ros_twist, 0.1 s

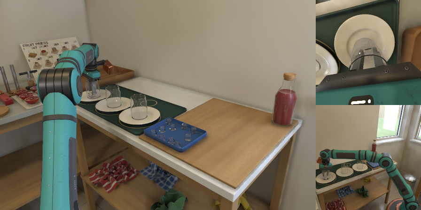R 722 639 54, 0 14 -99, 13 98 14, 26. Camera -60 -451 500, 72 57 -40, 61 -79 -4

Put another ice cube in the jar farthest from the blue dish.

twist: {linear: {x: -0.001, y: 0.005, z: 0.002}, angular: {x: -0.02, y: 0.01, z: 0.00}}
gripper: {position: 0.036}
